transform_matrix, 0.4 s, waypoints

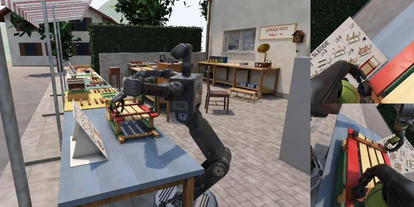R 410 -40 181, 1 0 -100, -29 96 0, 40, tips 15 19 124, 23 74 125, 6 74 125, -10 40 66, -22 39 59. L 400 305 183, 0 -2 -100, -79 -61 1, 40, tips 15 -19 124, 24 -74 126, 6 -74 125, -10 -40 66, -21 -39 59. Base. Camera -390 1444 592, 40 -88 -25, -91 -41 0
right matrix: -0.956 -0.294 0.007 0.410 -0.294 0.956 0.001 -0.040 -0.007 -0.001 -1.000 0.181; gripper: 0.040; thumb: 0.015 0.019 0.124; index: 0.023 0.074 0.125; middle: 0.006 0.074 0.125; ring: -0.010 0.040 0.066; little: -0.022 0.039 0.059
left matrix: 0.612 -0.791 0.000 0.400 -0.791 -0.611 -0.020 0.305 0.015 0.012 -1.000 0.183; gripper: 0.040; thumb: 0.015 -0.019 0.124; index: 0.024 -0.074 0.126; middle: 0.006 -0.074 0.125; ring: -0.010 -0.040 0.066; little: -0.021 -0.039 0.059
base: 0.000 0.000 0.000

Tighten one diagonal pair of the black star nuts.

right matrix: -0.447 -0.894 0.012 0.410 -0.895 0.447 -0.002 -0.040 -0.003 -0.011 -1.000 0.180; gripper: 0.039; little: -0.021 0.039 0.060
left matrix: 0.996 -0.092 -0.006 0.400 -0.092 -0.996 -0.016 0.305 -0.005 0.017 -1.000 0.182; thumb: 0.015 -0.020 0.124; index: 0.024 -0.075 0.125; ring: -0.010 -0.041 0.066
